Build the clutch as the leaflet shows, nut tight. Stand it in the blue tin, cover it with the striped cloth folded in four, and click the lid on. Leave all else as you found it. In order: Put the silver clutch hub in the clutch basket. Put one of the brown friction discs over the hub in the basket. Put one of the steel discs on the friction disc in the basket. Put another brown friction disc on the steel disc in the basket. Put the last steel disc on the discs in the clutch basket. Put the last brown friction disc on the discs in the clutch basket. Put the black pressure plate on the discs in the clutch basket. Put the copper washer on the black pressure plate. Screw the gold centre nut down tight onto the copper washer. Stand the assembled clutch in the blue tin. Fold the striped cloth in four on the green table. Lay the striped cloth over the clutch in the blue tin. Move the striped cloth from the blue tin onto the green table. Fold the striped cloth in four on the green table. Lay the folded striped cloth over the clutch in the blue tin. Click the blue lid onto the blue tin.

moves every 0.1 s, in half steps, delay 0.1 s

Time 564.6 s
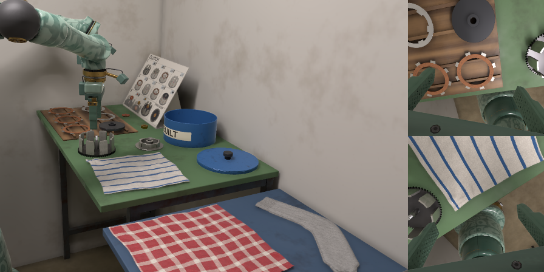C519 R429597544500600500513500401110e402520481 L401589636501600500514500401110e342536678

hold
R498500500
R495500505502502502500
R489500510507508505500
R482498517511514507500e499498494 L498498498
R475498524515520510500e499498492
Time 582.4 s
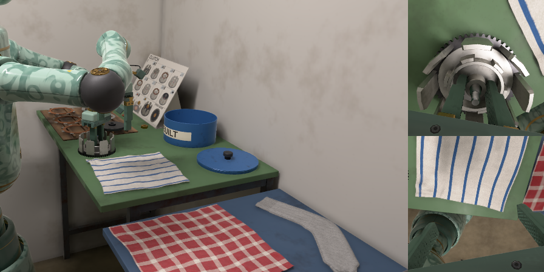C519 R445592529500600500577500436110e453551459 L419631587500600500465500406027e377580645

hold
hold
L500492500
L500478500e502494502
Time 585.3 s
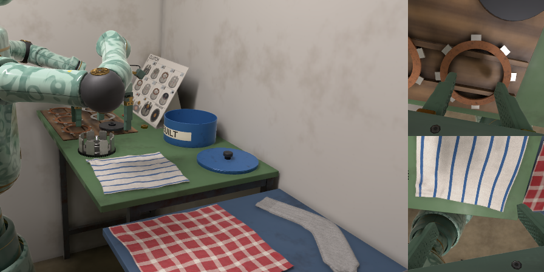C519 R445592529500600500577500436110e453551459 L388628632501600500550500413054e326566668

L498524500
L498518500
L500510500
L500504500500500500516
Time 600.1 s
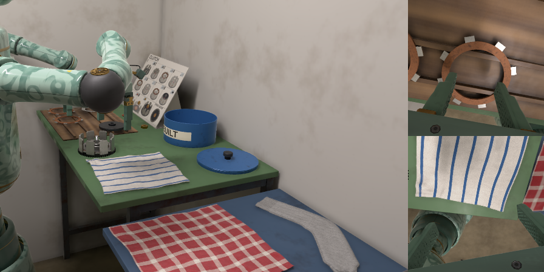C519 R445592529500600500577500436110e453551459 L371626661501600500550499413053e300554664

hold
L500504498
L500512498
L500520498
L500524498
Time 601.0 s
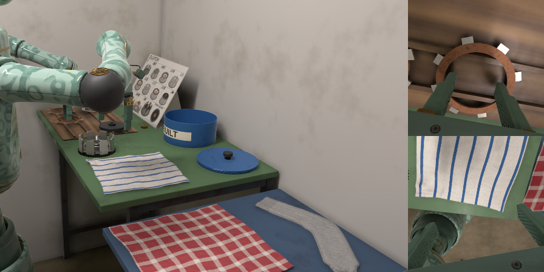C519 R445592529500600500577500436110e453551459 L371632661501600500550500413053e301555664

L500502498500500500516
L500498500
hold
L500498500
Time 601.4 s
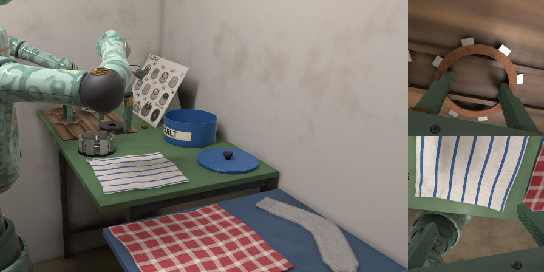C519 R445592529500600500577500436110e453551459 L371633661501600500550500413064e301556664

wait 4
L500486500
L501472496
L515462474500506500500
L532462449500514500500
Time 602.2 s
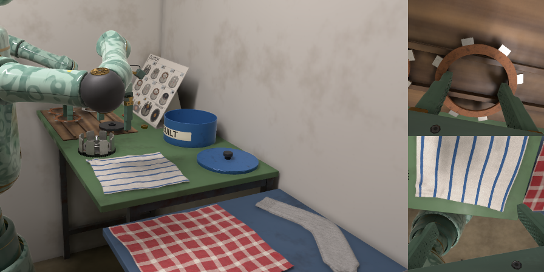C519 R445592529500600500577500436110e453551459 L371629660501600500550500413064e301555664

L549466429500520500500
L555474416500522500500
L559476409500524500500
L561476409500524500500
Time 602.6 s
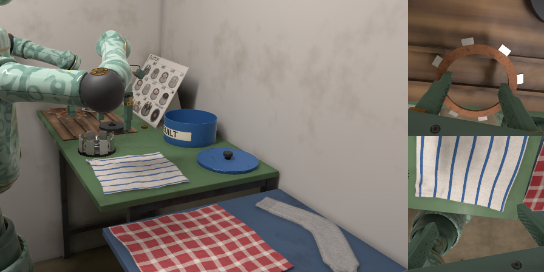C519 R445592529500600500577500436110e453551459 L381623645501600500537500407064e314561668

L561476409500524500500e602524509
L559478409500524500500
L558478407498524500500
L561480409498524500500
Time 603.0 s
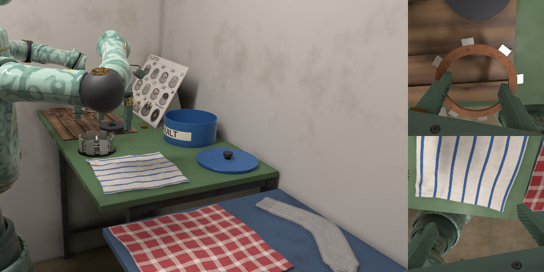C519 R445592529500600500577500436110e453551459 L393618626501600501520501402064e337566667

L561486409500524500500
L560492407500524498500
L560500405498524498500
L561506409498524500500
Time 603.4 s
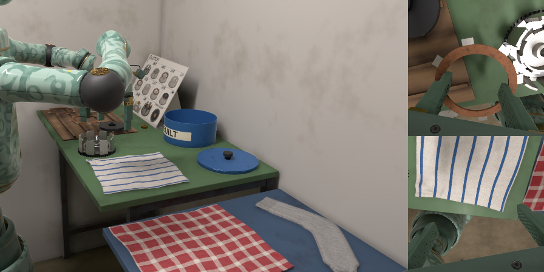C519 R445592529500600500577500436110e453551459 L406616607501600501502501400064e362567660

L557510416500522500500e591522441
L550512425500520498500
L535510443498516498500
L522506465498510498500
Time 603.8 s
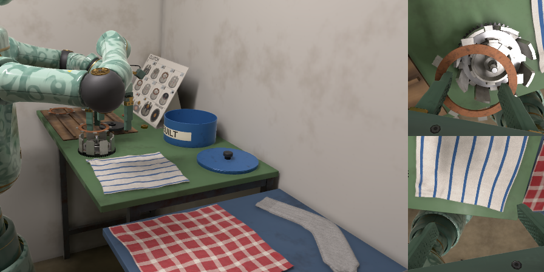C519 R445592529500600500577500436110e453551459 L417618590500600501487501401064e378571648

L510502485
hold
L500500500500500500500
hold
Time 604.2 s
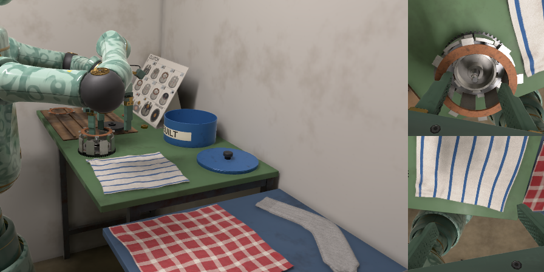C519 R445592529500600500577500436110e453551459 L419618586501600500484500401064e379571647

hold
L498506502
L496516503
L496524503
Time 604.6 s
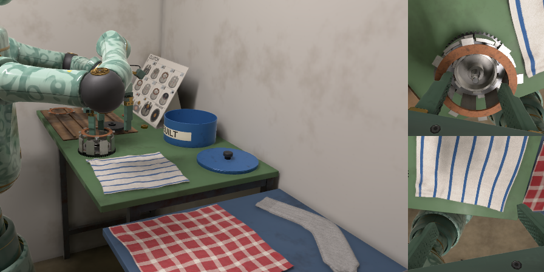C519 R445592529500600500577500436110e453551459 L419620587501600500484500401064e379572647

L498528502
L500530500
L500528500
L498520498
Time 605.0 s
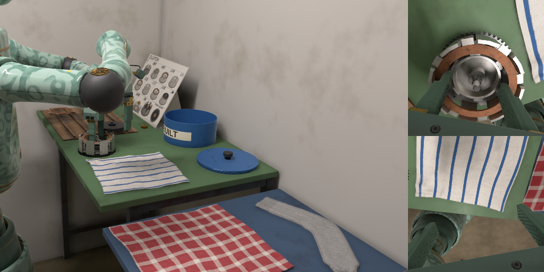C519 R445592529500600500577500436110e453551459 L419626587500600500484500401064e377577646

L498512500
L500506500
hold
hold
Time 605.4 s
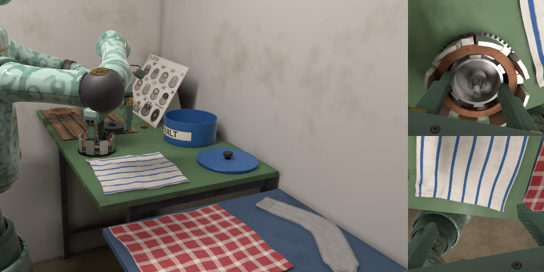C519 R445592529500600500577500436110e453551459 L419628587501600500484500401064e377578646

hold
L498498498500500500492
hold
hold
hold
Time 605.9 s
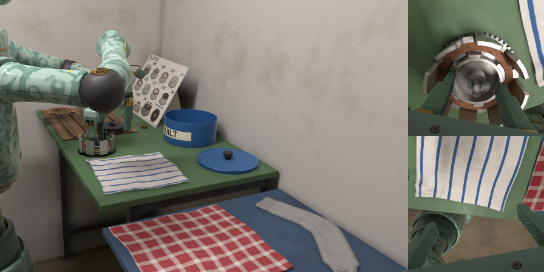C519 R445592529500600500577500436110e453551459 L419628587501600500484500401056e377578646

L500494500
L500482500
L497462506500498500489e501478508
L494440517500496500500e496462517
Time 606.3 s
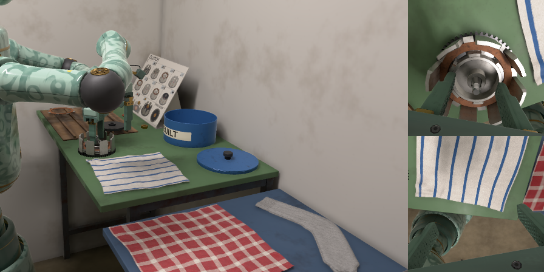C519 R445592529500600500577500436110e453551459 L419624587501600500485500401045e377576647

L487440542500490500500
L478462574500484500500
L471484597500480500500
L469494603500478500500
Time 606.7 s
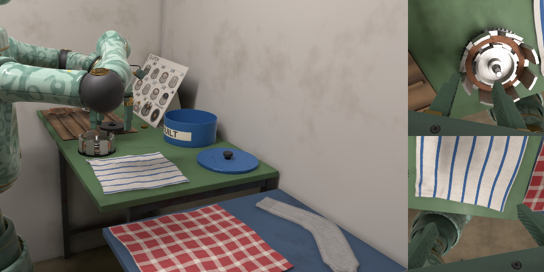C519 R445592529500600500577500436110e453551459 L415616601501600500495500400045e368568656

L469498603500476500500e413496544
L469502603502476502500e412500538
L470506605502478502500
L470510605500478500500
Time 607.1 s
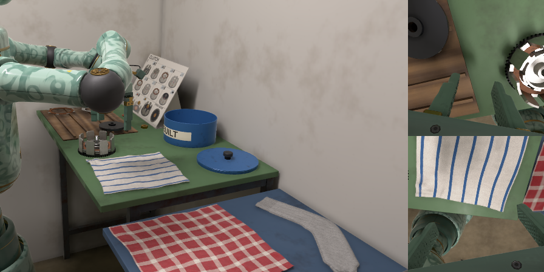C519 R445592529500600500577500436110e453551459 L408616625501600500513500401045e350568664

L469510603500476500500
L469512603502476500500
L471510603502478500500
L469510603502478500500
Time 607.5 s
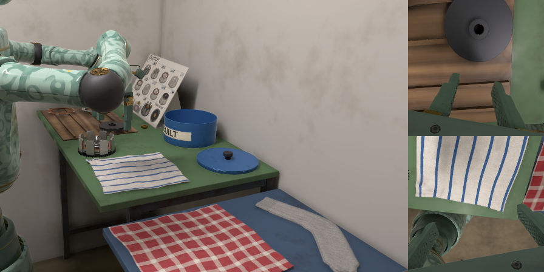C519 R445592529500600500577500436110e453551459 L403618644501600500528500404045e334566668

L469510603500478500500
L469512603500476500500
L471512603500476500500
L471510603502476500500
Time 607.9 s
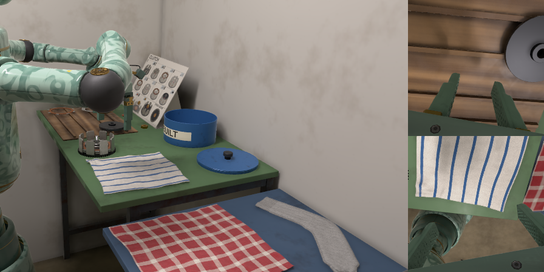C519 R445592529500600500577500436110e453551459 L397621668501600499545499411045e324564668

L469510603502478500500
L469510603502478500500
L469510603502478500500
L469510603502476500500
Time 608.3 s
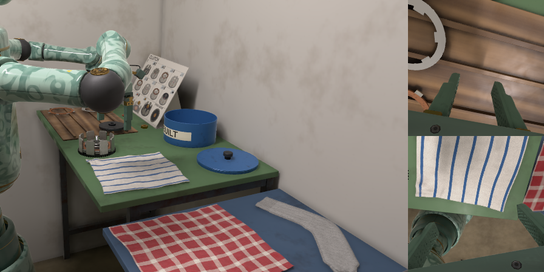C519 R445592529500600500577500436110e453551459 L391623687501600500557499418045e321563668

L471510599502478500500
L474510590502480500500
L481508571500484500500
L488504548500488500500
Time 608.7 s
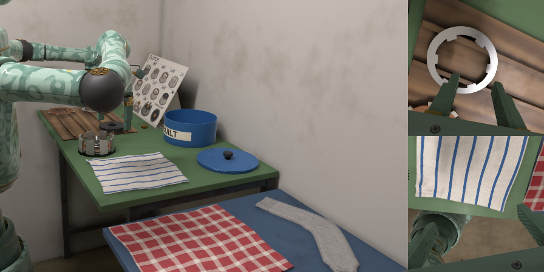C519 R445592529500600500577500436110e453551459 L386625706501600500569499427045e324565668

L496502527
L497500510
hold
hold
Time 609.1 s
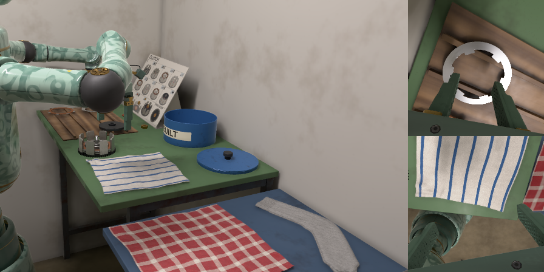C519 R445592529500600500577500436110e453551459 L385626710501600500571499429045e325565668

hold
hold
L502500498
hold
hold
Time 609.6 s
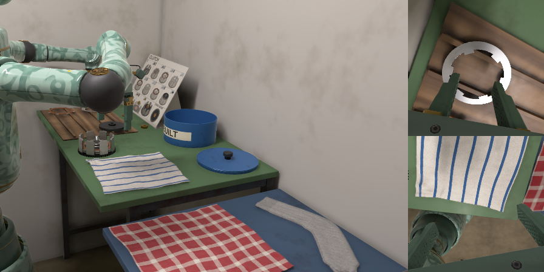C519 R445592529500600500577500436110e453551459 L386626710501600500570499429045e325565668

hold
L500506500
L500514498
L502522498500502502500
L502522498
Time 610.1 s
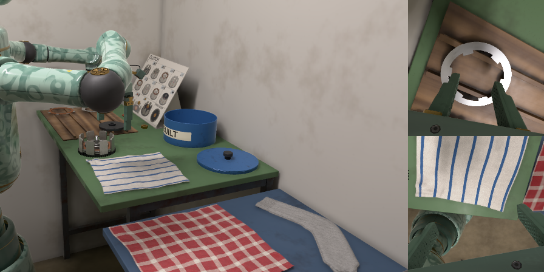C519 R445592529500600500577500436110e453551459 L386628710501600500570499429045e326566668

L500520498
L498516500
L498510500
L500504500502500500516
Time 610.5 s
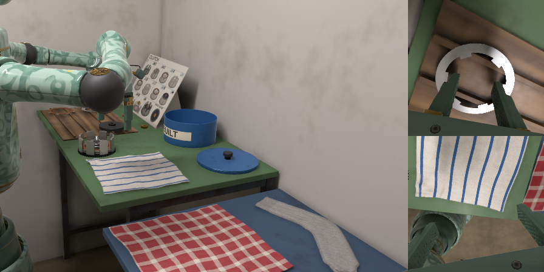C519 R445592529500600500577500436110e453551459 L386632710500600500570500428045e327568668

hold
L500498498
hold
hold
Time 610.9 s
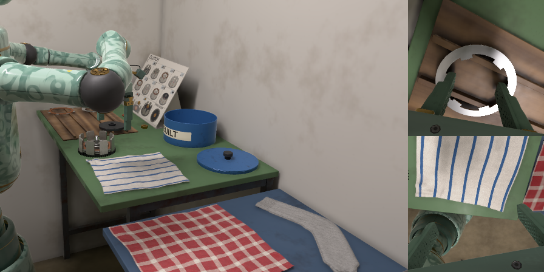C519 R445592529500600500577500436110e453551459 L386632709500600501570500428056e327568668

hold
hold
L498498500
L498496502
hold
L500498500
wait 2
L500486498
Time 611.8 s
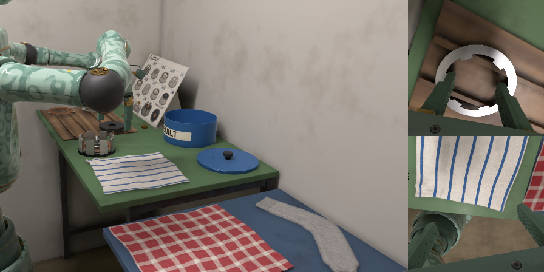C519 R445592529500600500577500436110e453551459 L386632710500600501570500428056e327568668

L501472494
L508464469500506498500
L516466437500510500500
L522472410500514500500
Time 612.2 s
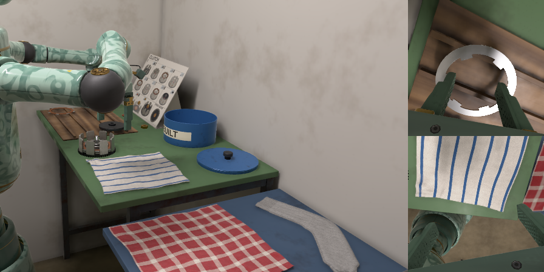C519 R445592529500600500577500436110e453551459 L387626703501600501567500426056e323565668

L529480397498514500500
L530486389498516500500
L530488389498516500500
L530486389498516500500
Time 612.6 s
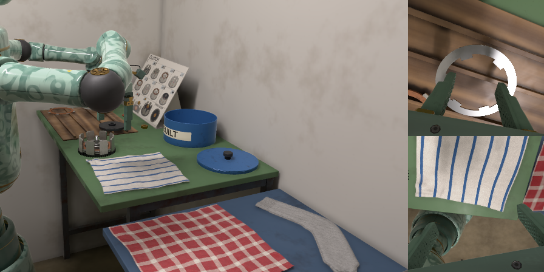C519 R445592529500600500577500436110e453551459 L393623682501600501559500419056e321564668

L532486389498516500500
L532486389500516500500
L532486389500518500500
L530486389498518500500
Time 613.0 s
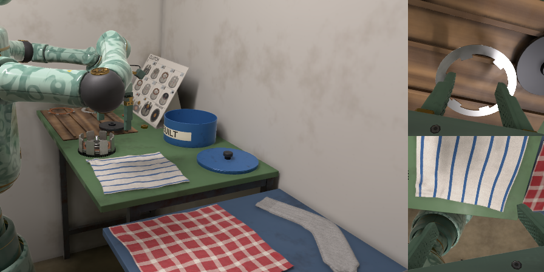C519 R445592529500600500577500436110e453551459 L399620659501600502549501413056e327565668

L530486389498516500500e556502499
L530486389498516500500
L532484389498516500500
L532486391500516500500
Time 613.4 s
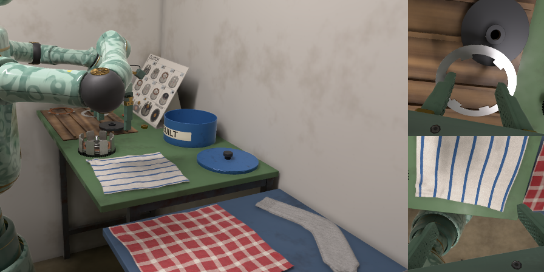C519 R445592529500600500577500436110e453551459 L405617636501600501538500408056e340566667

L530486391500516500500
L530490391498516500500
L530494391498516500500
L530500389500516500500e593510457
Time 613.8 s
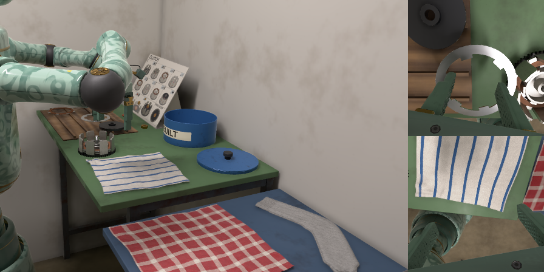C519 R445592529500600500577500436110e453551459 L412615611501600501526501403056e358567662

L530504391500516500500e590514450
L529508397498516500500
L524508410498514500500
L517508433500510498500
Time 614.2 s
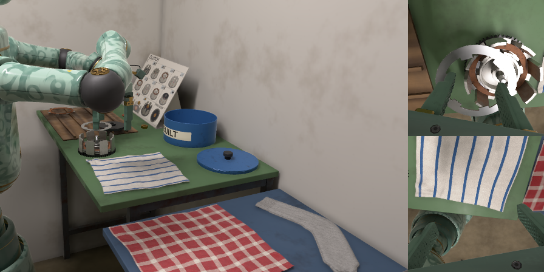C519 R445592529500600500577500436110e453551459 L417617592500600501517501401056e375569651

L513504458500506498500
L506502481
L501500494
hold
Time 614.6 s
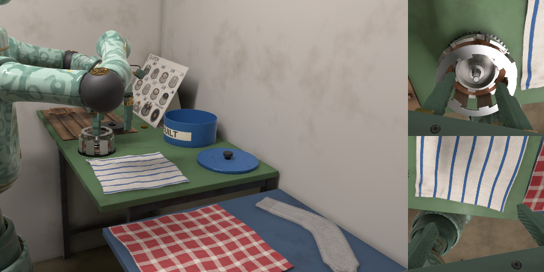C519 R445592529500600500577500436110e453551459 L419618587501600501514501401056e380569647

hold
L498506500
L498516500498502500500
L498524500
L498528500
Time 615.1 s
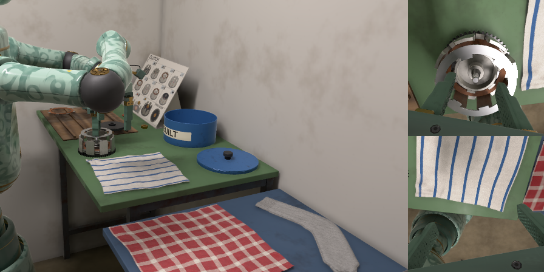C519 R445592529500600500577500436110e453551459 L419620587501600501513501401056e379572647

L498530500e493530495
L498530500
L500522500500500500500
L500514500
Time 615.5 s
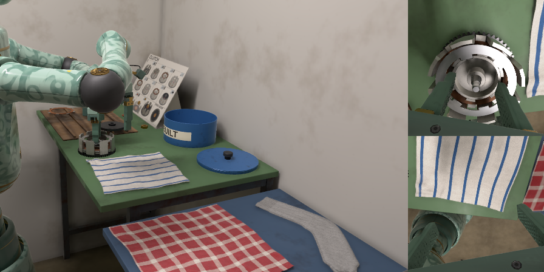C519 R445592529500600500577500436110e453551459 L419627587500600500513500401056e377577646

L500506498
L498502498
hold
hold
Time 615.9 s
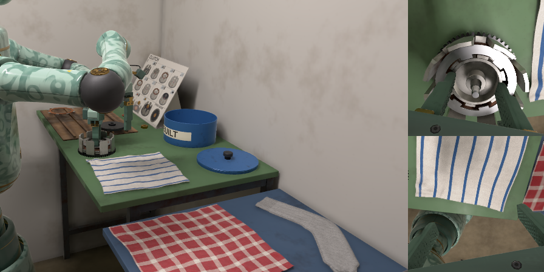C519 R445592529500600500577500436110e453551459 L419628587500600500513500401056e377578646

L500498500500500500492
hold
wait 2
L498498500
L498486500
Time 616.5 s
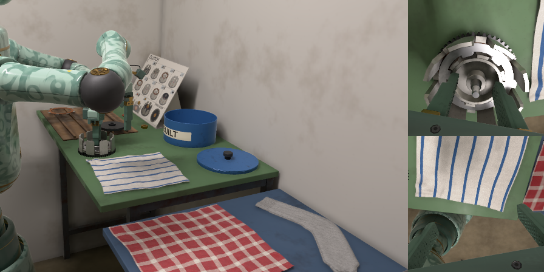C519 R445592529500600500577500436110e453551459 L419628587500600500513500401048e377578646

L498470502500500500506
L492448513500498500500
L480436529500496500500
L461450558500494500500e452464549
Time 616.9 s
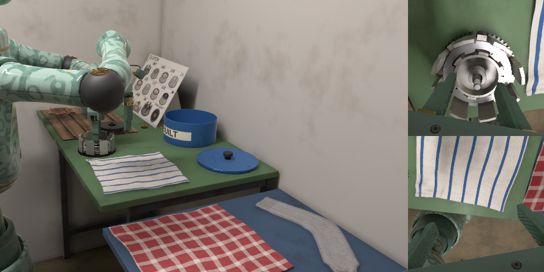C519 R445592529500600500577500436110e453551459 L418620589500600500514500401054e376570650

L446476582500492500500e419484559
L438494595500490500500e399494560
L436498597500488502500e390494555
L436502597500490502500
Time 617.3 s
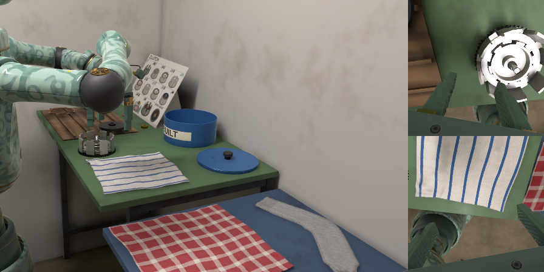C519 R445592529500600500577500436110e453551459 L407615605501600500520500402054e357568662

L438508597500490502500
L436512597502490500500
L436512597502490500500
L438512597502490502500
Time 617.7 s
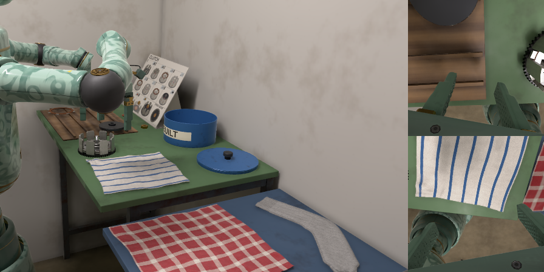C519 R445592529500600500577500436110e453551459 L395617625501600500527500404054e332565668

L438512597500488502500
L438512595500488500500
L438510595500490500500
L438510595502490500500
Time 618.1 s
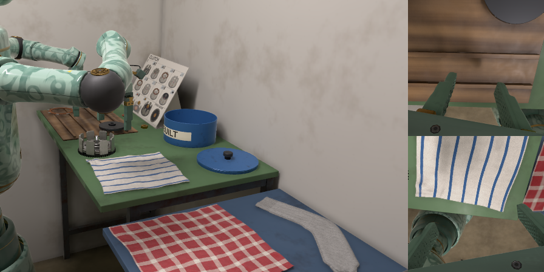C519 R445592529500600500577500436110e453551459 L382620645501600499535499406054e310559667

L440512597502490500500
L440512595500490500500
L438512595500490500500
L438510595502490500500
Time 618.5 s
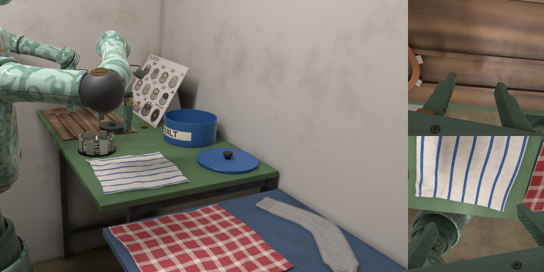C519 R445592529500600500577500436110e453551459 L370622666501600499541499409054e297552663

L440510595502490500500
L443510588500490500500
L448510580500492500500
L462506560502494502500
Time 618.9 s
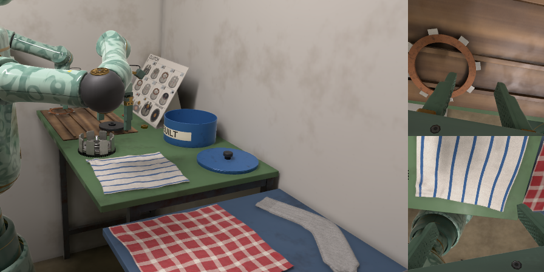C519 R445592529500600500577500436110e453551459 L358625685501600499548499412054e292548660

L475504538502496502500
L488502518
hold
hold
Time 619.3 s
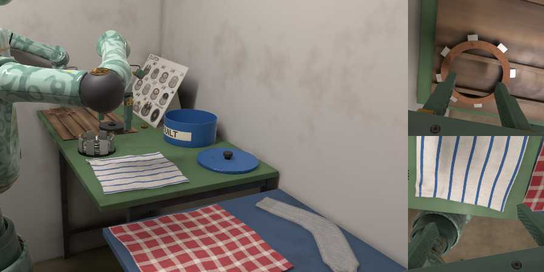C519 R445592529500600500577500436110e453551459 L353626692501600500550499413054e292548660

hold
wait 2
L502500498
hold
hold
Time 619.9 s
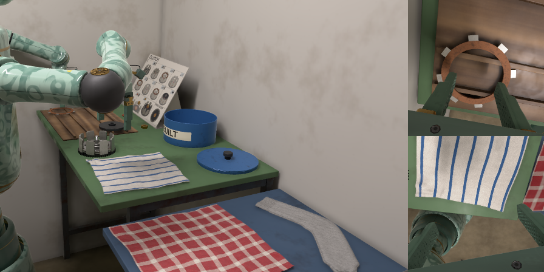C519 R445592529500600500577500436110e453551459 L354626692501600500550500413054e292548660

L500498500
hold
L500500500
L500508500
L498516500
L498522500
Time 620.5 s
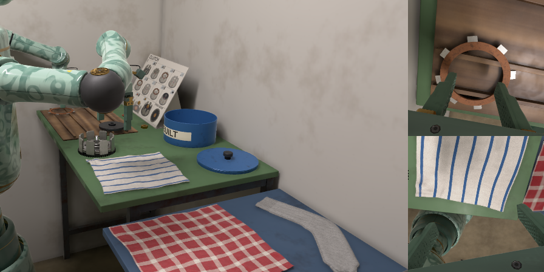C519 R445592529500600500577500436110e453551459 L354628692501600500550500413054e293549661

L498524500
L498522500
L498518500
L500510498
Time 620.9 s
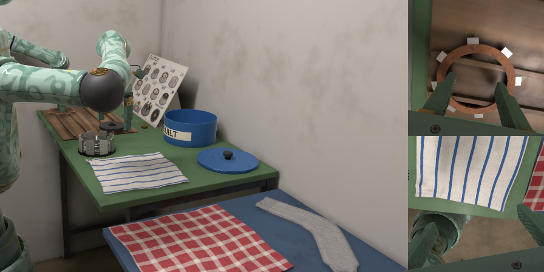C519 R445592529500600500577500436110e453551459 L354632692501600500550500413054e294550661

L500504498500500498516
hold
L498498500
hold
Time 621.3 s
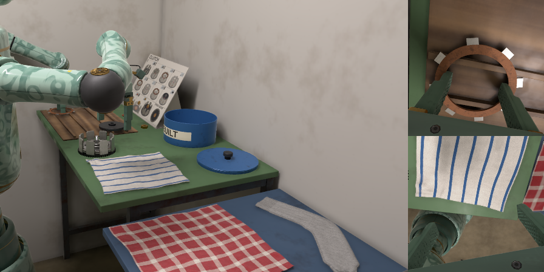C519 R445592529500600500577500436110e453551459 L354633692501600500550499413065e294550661

L500498500
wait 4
L500486500
L501472496
L515464474500504500500
L531466447500508500500
